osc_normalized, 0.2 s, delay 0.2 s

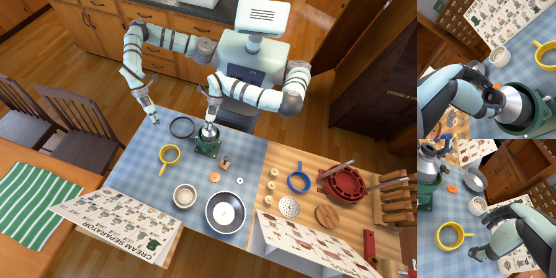R 500 -318 282, 0 0 -100, 71 71 0, 48, tips 13 9 104, 20 70 105, 5 70 105. L 424 -86 236, 0 0 -100, -98 -18 0, 33, tips 13 -16 105, 20 -62 105, 5 -63 105. Base. Camera 870 41 970, -45 -13 -88, -33 94 3

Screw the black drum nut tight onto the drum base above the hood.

[-0.002, -0.004, 0.000, 0.000, 0.000, 0.000, -0.18, 0.000, 0.000, 0.000, 0.000, 0.000, 0.000, 0.000, 0.000, 0.000, -0.004, -0.001, -0.004, 0.003, -0.018, -0.038, 0.34, 0.001, -0.037, 0.000, 0.000, 0.032, 0.000, 0.000, 0.029, 0.000, 0.000, 0.000, 0.000]
